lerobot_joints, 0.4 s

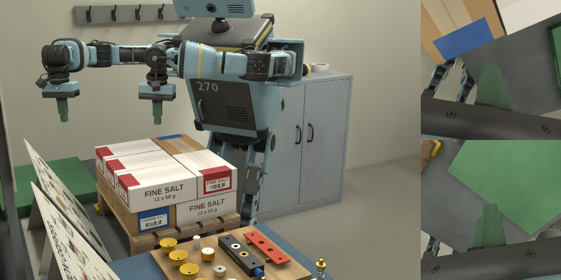R joints 118 31 -86 51 91 -97 3, 652 -308 1033, 1 4 -100, 31 -95 -4, 0. L joints 120 7 -87 72 95 -94 83, 544 -6 1035, 1 -3 -100, 31 -95 3, 0. Torso joints 436. Base. Camera 1773 838 1453, -84 -44 -31, -47 89 -1
{"right_j1.pos": 118.3, "right_j2.pos": 30.6, "right_j3.pos": -85.7, "right_j4.pos": 51.3, "right_j5.pos": 91.1, "right_j6.pos": -96.6, "right_j7.pos": 2.7, "right_grip.pos": 0, "left_j1.pos": 119.6, "left_j2.pos": 7.5, "left_j3.pos": -86.7, "left_j4.pos": 72.0, "left_j5.pos": 95.1, "left_j6.pos": -94.0, "left_j7.pos": 83.0, "left_grip.pos": 0, "t1.pos": 435.5, "forward.pos": 0.0, "left.pos": 0.0, "turn_left.pos": 0.0}

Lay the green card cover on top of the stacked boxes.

{"right_j1.pos": 118.3, "right_j2.pos": 30.3, "right_j3.pos": -85.8, "right_j4.pos": 50.8, "right_j5.pos": 91.1, "right_j6.pos": -96.7, "right_j7.pos": 2.6, "right_grip.pos": 0, "left_j1.pos": 119.6, "left_j2.pos": 7.6, "left_j3.pos": -86.6, "left_j4.pos": 71.9, "left_j5.pos": 95.1, "left_j6.pos": -93.9, "left_j7.pos": 82.7, "left_grip.pos": 0, "t1.pos": 435.6, "forward.pos": -47.0, "left.pos": -42.9, "turn_left.pos": 0.0}
